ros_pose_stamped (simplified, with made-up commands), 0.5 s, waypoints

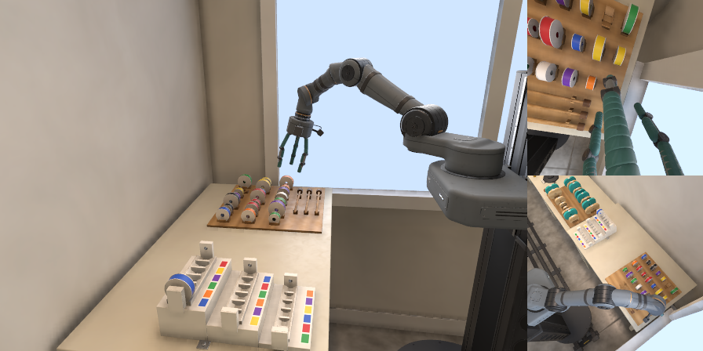R 605 -407 105, 24 1 -97, 84 -50 20, 82. Base. Camera 432 1026 556, 19 -93 -32, -98 -19 -3
pose: {position: {x: 0.6052, y: -0.4071, z: 0.1053}, orientation: {x: 0.860, y: 0.496, z: 0.106, w: 0.057}}
gripper: {position: 0.0819}
base: {forward: 0.0000, left: 0.0000, turn_left: 0.000}

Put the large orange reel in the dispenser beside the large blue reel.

pose: {position: {x: 0.6075, y: -0.4189, z: 0.0867}, orientation: {x: 0.860, y: 0.496, z: 0.106, w: 0.057}}
